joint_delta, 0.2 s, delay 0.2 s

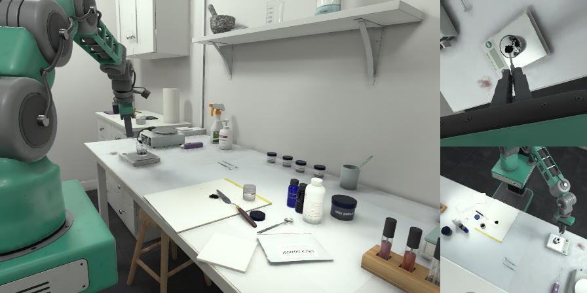R joints -56 37 14 62 -1 45 73, 437 580 129, 19 32 -93, -23 -90 -36, 8. Torso joints 446. Camera 84 -476 348, 59 77 -24, 80 -60 4

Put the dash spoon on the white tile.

R627523498494203448650493
